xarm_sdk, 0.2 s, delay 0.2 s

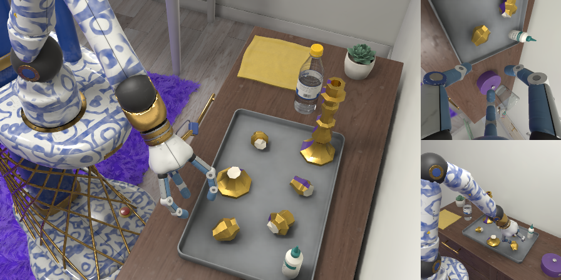R 545 13 971, 58 -3 -81, 77 -29 57, 64, tips 0 -47 147, 31 18 147, -32 18 147. Base. Camera 939 -371 1835, -42 47 -77, 74 67 0
arm.set_servo_cartesian([545.3, 12.8, 971.3, 145.2, -8.4, 75.4])
arm.set_gripper_position(384)
arm.move_thumb(0.0, -47.2, 147.0)
arm.move_index(31.4, 18.1, 147.1)
arm.move_middle(-31.9, 18.5, 147.1)
base.move(0.0, 0.0, 0.0)

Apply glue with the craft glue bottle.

arm.set_servo_cartesian([600.6, 42.2, 941.3, 143.6, -30.9, 51.5])
arm.set_gripper_position(275)
arm.move_thumb(0.0, -38.2, 146.1)
arm.move_index(23.9, 13.5, 146.1)
arm.move_middle(-24.1, 13.9, 146.1)
base.move(0.1, -0.1, 0.0)
